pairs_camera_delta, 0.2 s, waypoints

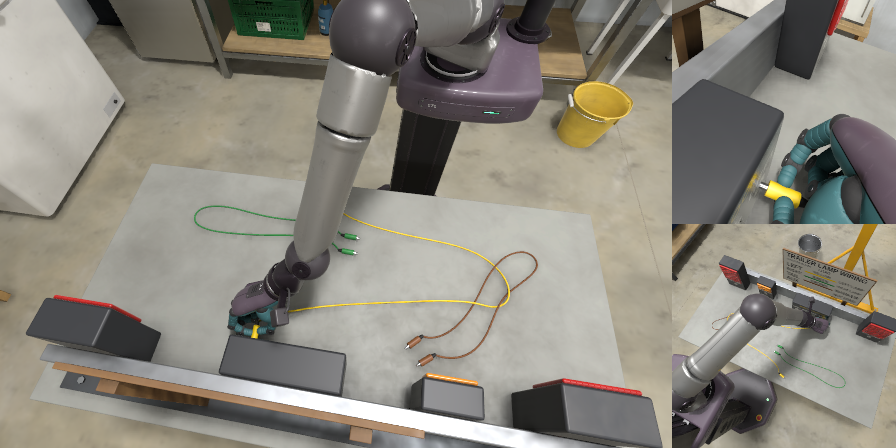R -165 224 733, -1 80 59, -99 -8 8, 1, tips 16 34 106, 20 55 109, 6 45 63, -10 43 56, -22 42 51. Base. Camera 772, -3 -49 -87

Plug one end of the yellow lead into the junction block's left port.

position x=+1 y=+6 z=-5 rotation rx=-0.1 ry=-0.2 rz=-0.2 grip=-1 thumb thumb_x=+5 thumb_y=+17 thumb_z=-10 index index_x=+3 index_y=-20 index_z=-16 middle middle_x=+0 middle_y=+0 middle_z=+0 ring ring_x=-1 ring_y=+1 ring_z=+0 little little_x=+1 little_y=+0 little_z=+0 | base forward=+0 left=+0 turn_left=+0.0
